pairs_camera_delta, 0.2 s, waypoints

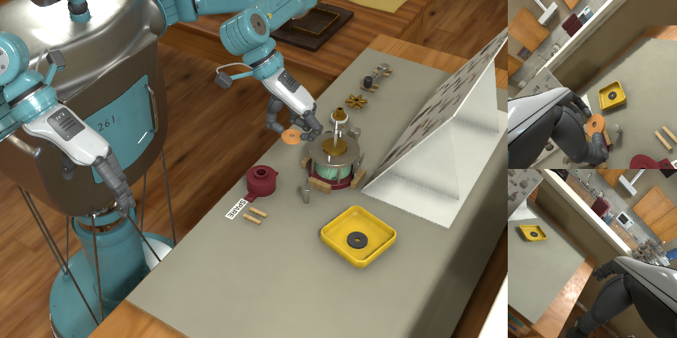R -228 28 902, 3 73 68, 83 36 -42, 96, tips 15 -12 123, 21 106 124, 4 106 125. L 74 -61 1194, 2 73 68, -89 -29 35, 20, tips 17 -22 107, 17 -71 108, 6 -43 65. Base. Camera 944, -3 -73 -68

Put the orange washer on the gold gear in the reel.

R: thumb thumb_x=+0 thumb_y=+0 thumb_z=+0 | L: position x=+42 y=-23 z=+21 rotation rx=+0.0 ry=-1.5 rz=-2.1 grip=-15 thumb thumb_x=+0 thumb_y=-3 thumb_z=-1 index index_x=+0 index_y=+5 index_z=-1 middle middle_x=+0 middle_y=+0 middle_z=+0 | base forward=+0 left=+0 turn_left=+0.0
